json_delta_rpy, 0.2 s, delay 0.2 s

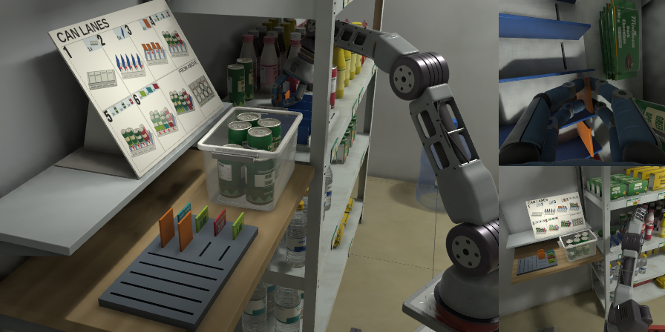R 302 -680 67, 43 -24 -87, 36 -84 41, 0, tips 19 -2 143, 18 11 148, -18 12 148, -18 -2 143. Base. Camera 1387 407 600, -59 -68 -44, -75 66 -1

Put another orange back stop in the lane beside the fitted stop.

{}
